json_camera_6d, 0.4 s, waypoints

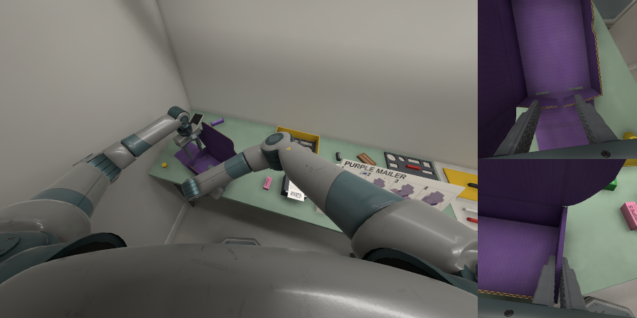R -75 126 829, 36 6 93, 78 53 -34, 8. L -239 -33 886, 6 57 82, -63 66 -41, 60. Base. Head 3 57. Camera 807, 0 -54 -84
{"right": {"position": [-0.075, 0.126, 0.829], "rotation": [0.511, -0.847, -0.145, 0.779, 0.528, -0.337], "gripper": 0.008}, "left": {"position": [-0.239, -0.033, 0.886], "rotation": [0.776, 0.491, -0.396, -0.628, 0.662, -0.410], "gripper": 0.060}, "base": [0.000, 0.000, 0.000], "head": [0.049, 0.999]}

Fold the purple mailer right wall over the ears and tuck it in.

{"right": {"position": [-0.075, 0.126, 0.831], "rotation": [0.512, -0.847, -0.140, 0.780, 0.527, -0.336], "gripper": 0.000}, "left": {"position": [-0.240, -0.024, 0.896], "rotation": [0.777, 0.488, -0.398, -0.627, 0.656, -0.420], "gripper": 0.061}, "base": [0.000, 0.000, 0.000], "head": [0.050, 0.999]}
